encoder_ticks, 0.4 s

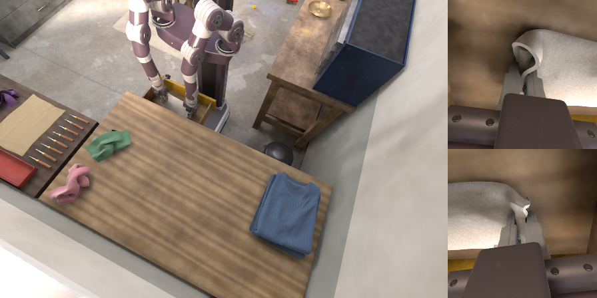R joints -5 48 85 53 133 8 -128, 272 -147 697, -2 10 -99, 0 -99 -10, 13. L joints -25 49 85 46 121 7 -97, 284 60 695, 1 -11 -99, -1 -99 11, 10. Torso joints 796. Base. Camera 876 496 1884, -36 -10 -93, -43 90 7
1991,2594,3012,2657,3561,2140,589,13,1765,2611,3010,2575,3423,2125,950,10,796,0,0,2048

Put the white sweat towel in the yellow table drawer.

2000,2584,3035,2631,3566,2116,578,46,1770,2608,3018,2568,3421,2103,946,45,796,0,0,2048
